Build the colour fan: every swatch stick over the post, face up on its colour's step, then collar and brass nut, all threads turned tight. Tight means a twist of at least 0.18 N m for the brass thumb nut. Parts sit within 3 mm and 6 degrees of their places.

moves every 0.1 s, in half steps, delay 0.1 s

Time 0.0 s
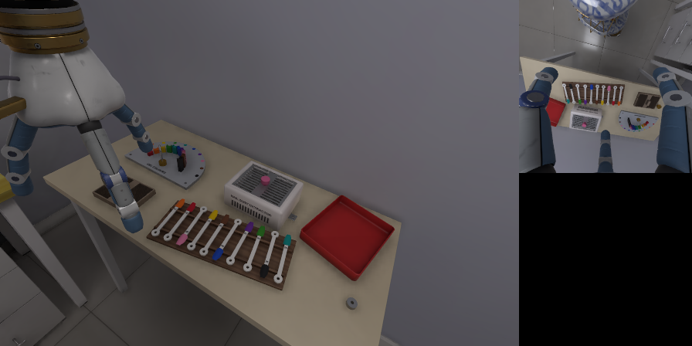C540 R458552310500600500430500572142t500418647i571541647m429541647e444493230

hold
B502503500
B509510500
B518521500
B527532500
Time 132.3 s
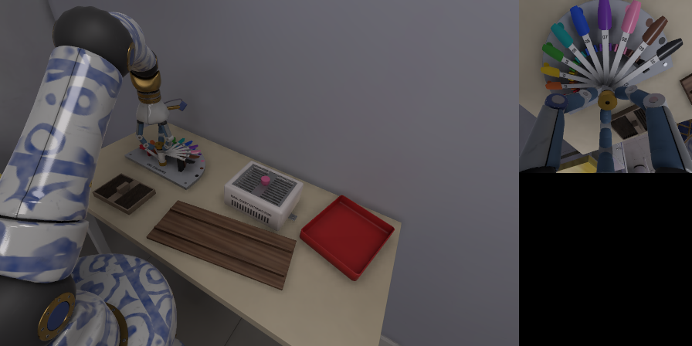C540 R430617424500600500509500400029t500479647i521512646m481511646e446525350

Rt500502500i496498500m501499500
R500500500i499499500m503499499
Rt500504498i495497497m507497497
R500500500500528500500t500507497i491494496m511494495
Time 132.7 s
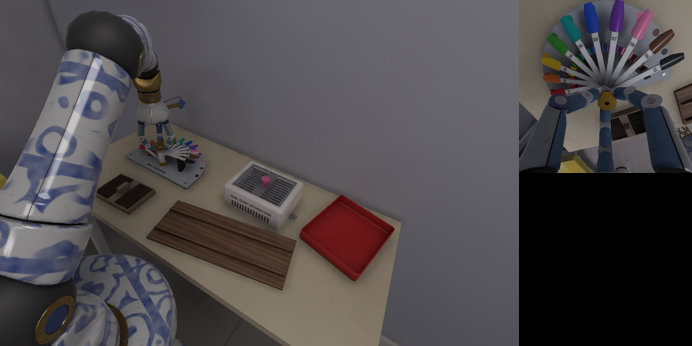C540 R430617424500600500517500402026t500481647i519511647m481511647e450526350

R500500500500570500500t500505498i493496497m509495496
R500498500502600499500t500505498
R500498500503610500500i491496496m509495496
R500498500503612500500t500506497i489496495m509494495
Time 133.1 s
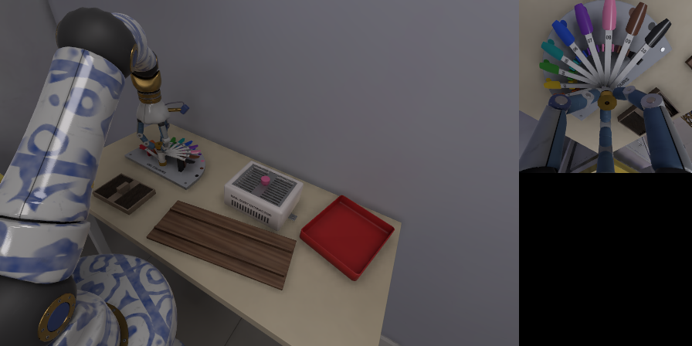C540 R430617424500600500466500406023t500483646i519510646m483510646e447526350

R500498500501610502500t500507497m509494495
R500498500500610500500
R500498500500610500500i488496495
R498498501500610500500m509495496
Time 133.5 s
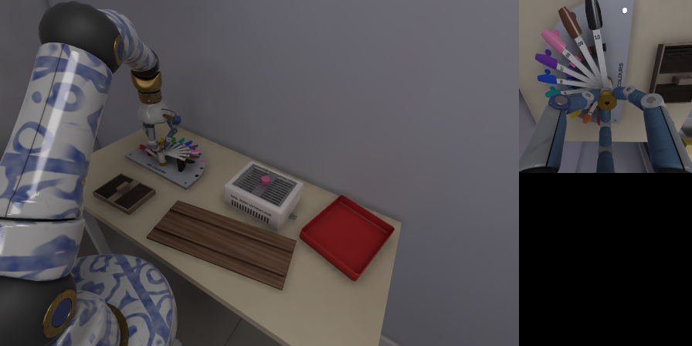C540 R431617424500600500409500458023t500483646i519510646m483509646e443524349

R498498501501610502500
R498498501503610500500
R498498501502612499500
R497498502500610500500e467502499
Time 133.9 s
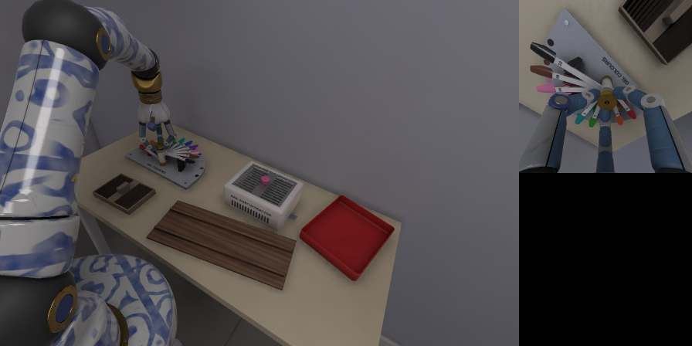C540 R431617424500600500406500535023t500482646i519509646m484509646e438524349

R497498502501610502500
R497498502503610500500
R498498504503612500500i488498495m507497496
R498498504501612502500
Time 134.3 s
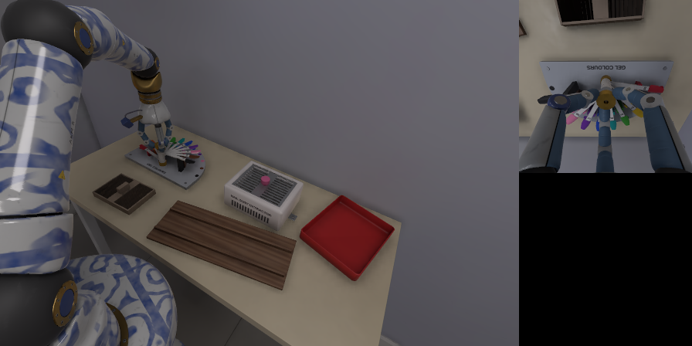C540 R431617424500600500459500591023t500481646i518509646m483508646e432524348

R498498504501610502500i490498496m508498497
R500498503502610499500
R500498503502610499500i492496497
R500498503502610499500e468508500
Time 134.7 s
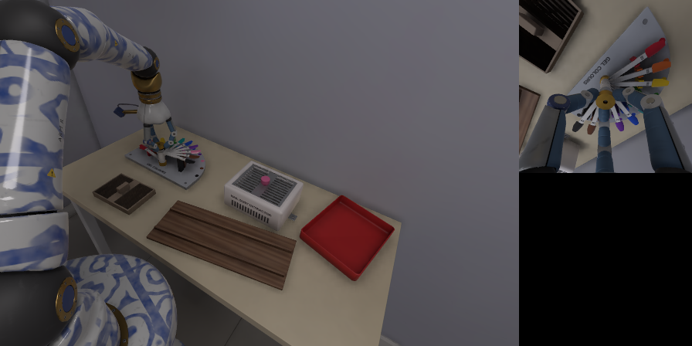C540 R431617423500600500537500593023t500481647i517511645m482507646e427525348

R501498504503610500500
R501498504503610500500t500510495i493495496
R501498504503610500500
R501498504500610500500
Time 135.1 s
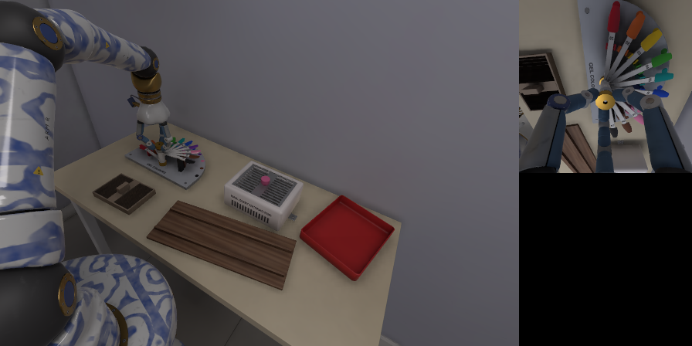C540 R431617423500600500592500539023t500481646i516510646m482507646e422526348

R501498504500610500500i494494497m511499496
R502498503502610499500
R502498503502610499500e470514499
R502498503502610499500
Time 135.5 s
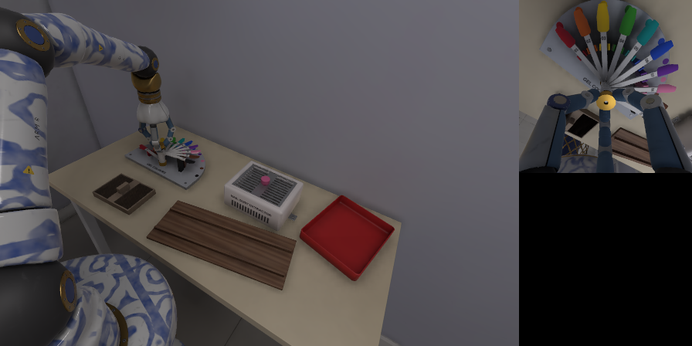C540 R430617424500600500593500463023t500482646i517511646m482509647e417528348

R502498503502612499500i494493496m510496495
R504498502502612499500
R504498502501610502500
R504498502501610502500
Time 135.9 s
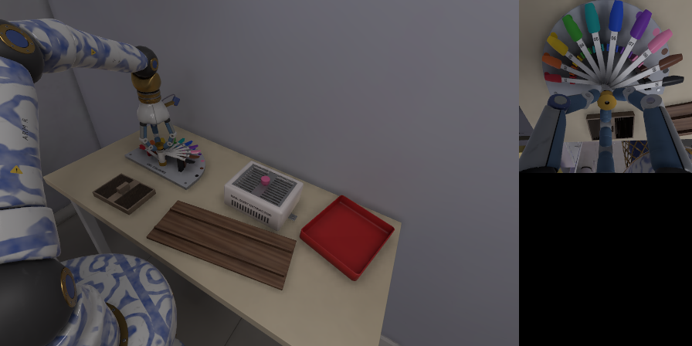C540 R430618424500600500538500407023t500482645i518511646m483510646e412531348

R504498499500610500500e472526502
R503498500499584498500t500507497i492492496m509493496e467532501
R503498500500540497500
R502498499500510500500
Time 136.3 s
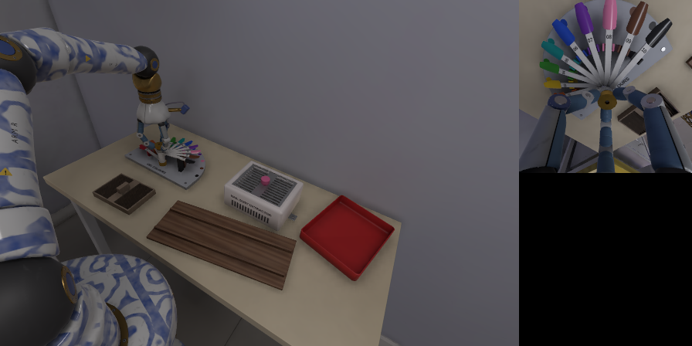C540 R431618424500600500473500404023t500483645i519510646m484510646e406536349

hold
R503498500m507494496
Rt500504499i496497498m503497498
Rt500499500i500501500m500501500
Ri501500500m499501500
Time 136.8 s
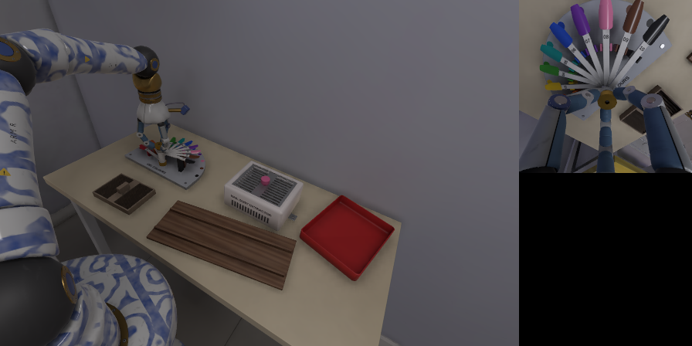C540 R431617424500600500472500404024t500482646i519511646m483510646e406537349

Rt500498500i502500500m499501500
Rt500498500i502500500m499501500
Rt500497500i503502500m498501500
Rt500496500i502501500m497501500
hold
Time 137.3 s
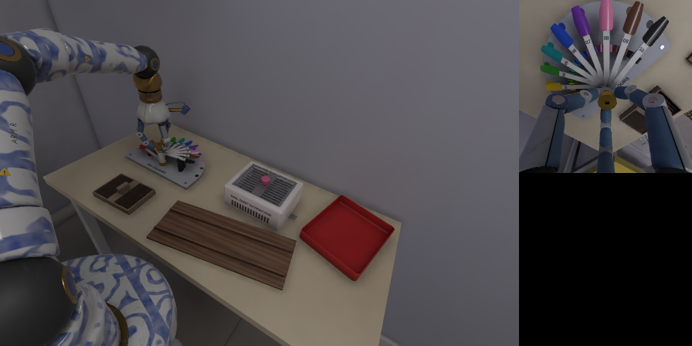C540 R431617424500600500472500404029t500479646i521512646m481512647e406537349

Rt500497500
Rt500498500i500501500
R500500500500472500500m499500500
R500500500500430500500t500499501
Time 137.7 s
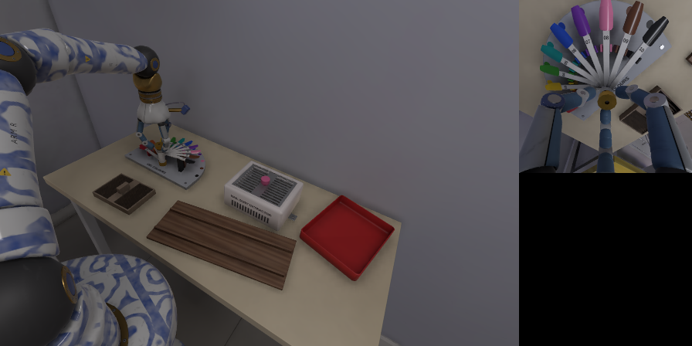C540 R431617424500600500473500404035t500475646i522513647m478513647e406537349

R500498500500400500500
R502498499500392500500t500499500e515484497
R500498500500390500500
R500500500500390500500
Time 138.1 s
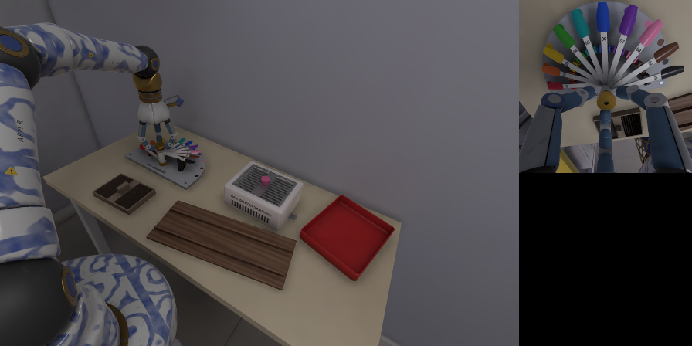C540 R431617424500600500542500409036t500474647i522513647m478513647e409534349

R500500500500390500500
R502500499500388500500
R502500499500388500500
R500498500500390500500e518488497
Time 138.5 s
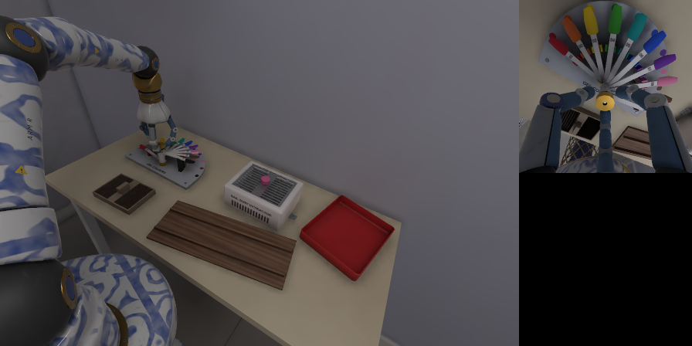C540 R431617424500600500594500466036t500474646i522513647m477513647e414530348

R500498500500392500500
R500500500499390498500
R500500500499388498500
R500500500500390500500
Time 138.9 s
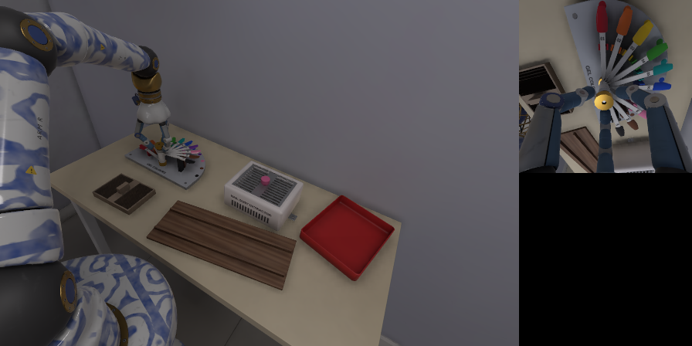C540 R431617424500600500590500543036t500474646i522513647m477513647e418528348

R500498500498390501500
R502498499498390501500
R500500500500392500500e520494501
R500500500500390500500
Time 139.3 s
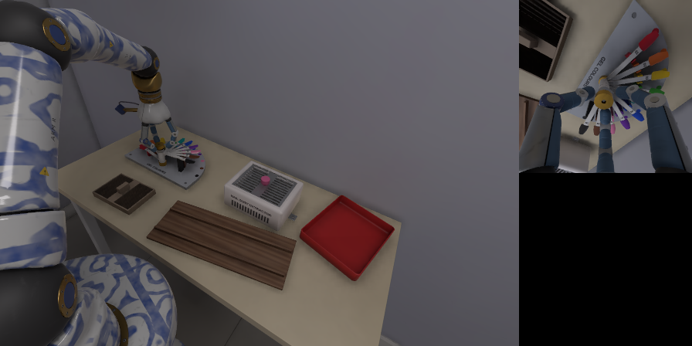C540 R431617424500600500533500595036t500474646i522513647m477513647e424526348

R500500500499390498500
R500500500499390498500
R500500500500390500500
R500500500498390501500
